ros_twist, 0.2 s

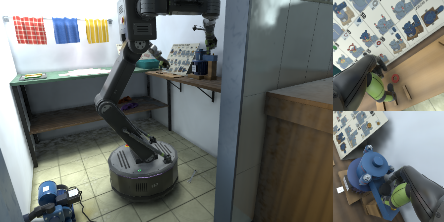R 561 25 957, 0 -1 -100, 73 69 -1, 18, tips 14 23 124, 16 68 125, 6 43 71, -10 40 63, -21 39 57. L 380 479 791, -1 1 -100, -99 -15 0, 23, tips 16 -21 106, 17 -73 107, 6 -44 74, -10 -41 66, -21 -39 60. Base. Camera -316 -1296 1027, 35 88 -32, 93 -38 -3

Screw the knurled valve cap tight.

right_twist: {linear: {x: -0.003, y: -0.004, z: 0.002}, angular: {x: 0.01, y: -0.02, z: -1.52}}
right_gripper: {position: 0.003}
right_thumb: {thumb_x: 0.006, thumb_y: 0.016, thumb_z: -0.001}
right_index: {index_x: 0.000, index_y: -0.014, index_z: -0.001}
right_middle: {middle_x: 0.000, middle_y: 0.000, middle_z: -0.005}
right_ring: {ring_x: 0.000, ring_y: 0.000, ring_z: -0.006}
right_little: {little_x: 0.002, little_y: 0.005, little_z: -0.012}
left_twist: {linear: {x: 0.000, y: 0.000, z: 0.000}, angular: {x: 0.00, y: 0.00, z: 0.00}}
left_gripper: {position: 0.023}
left_thumb: {thumb_x: 0.000, thumb_y: 0.000, thumb_z: 0.000}
left_index: {index_x: 0.000, index_y: 0.000, index_z: 0.000}
left_middle: {middle_x: 0.000, middle_y: 0.000, middle_z: 0.000}
left_ring: {ring_x: 0.000, ring_y: 0.000, ring_z: 0.000}
left_little: {little_x: 0.000, little_y: 0.000, little_z: 0.000}
cmd_vel: {linear: {x: 0.000, y: 0.000}, angular: {z: 0.00}}
